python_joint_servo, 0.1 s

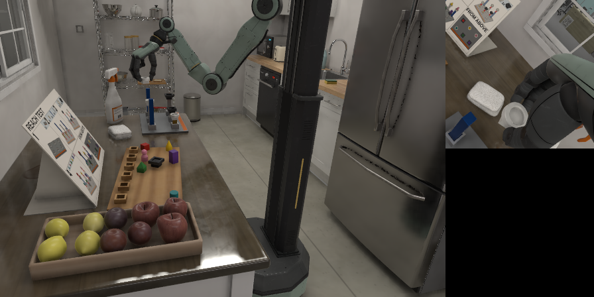R joints 31 27 114 33 -111 -32, 595 -168 1167, 4 2 -100, 93 37 4, 36, tips 20 26 149, 31 81 150, 8 80 150, -14 51 68. Torso joints 780. Base. Camera 609 1398 1462, -23 -89 -39, -97 23 4
arm.servo_j([0.533, 0.474, 1.985, 0.570, -1.937, -0.559])
arm.gripper.move(0.036)
arm.move_thumb(0.020, 0.026, 0.149)
arm.move_index(0.031, 0.081, 0.150)
arm.move_middle(0.008, 0.080, 0.150)
arm.move_ring(-0.014, 0.051, 0.068)
torso.move(0.780)
base.move(0.000, 0.000, 0.000)

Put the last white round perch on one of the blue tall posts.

arm.servo_j([0.615, 0.496, 1.949, 0.543, -1.913, -0.557])
arm.gripper.move(0.021)
arm.move_thumb(0.020, 0.040, 0.146)
arm.move_index(0.030, 0.073, 0.148)
arm.move_middle(0.008, 0.072, 0.148)
arm.move_ring(-0.014, 0.050, 0.068)
base.move(0.000, 0.000, -0.001)
